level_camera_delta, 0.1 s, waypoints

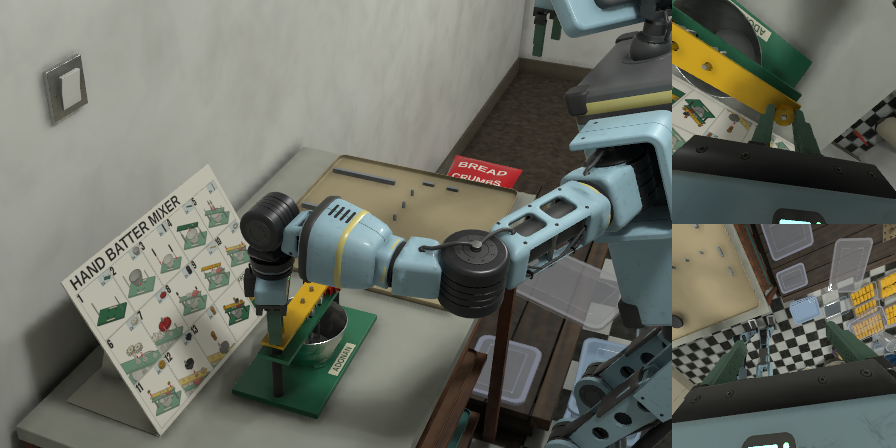R 478 721 1909, 0 100 0, 52 0 86, 110. L -92 915 1125, 1 100 0, -2 0 -100, 26. Base. Camera 1067, 0 53 85, 100 -1 0

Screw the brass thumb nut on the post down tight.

R501500500500500500500 L500498500500498500508
